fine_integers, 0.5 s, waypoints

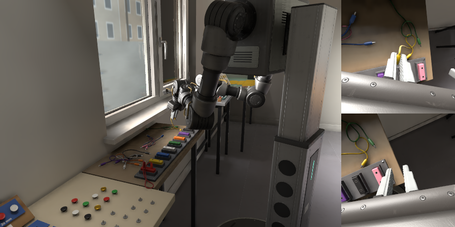R 531 -156 848, 32 0 -95, 20 -98 7, 22. L 536 26 852, 44 -16 -88, 1 -98 18, 9. Base. Camera -372 948 1235, 68 -68 -27, -71 -71 -2
53059,-15608,84765,30510,3224,4968,2209,53560,2559,85169,28879,705,6719,853,0,0,0

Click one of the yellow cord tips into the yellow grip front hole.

53058,-15592,84761,30510,3219,4969,2209,53526,2530,85174,28879,703,6727,12,-2,0,2296
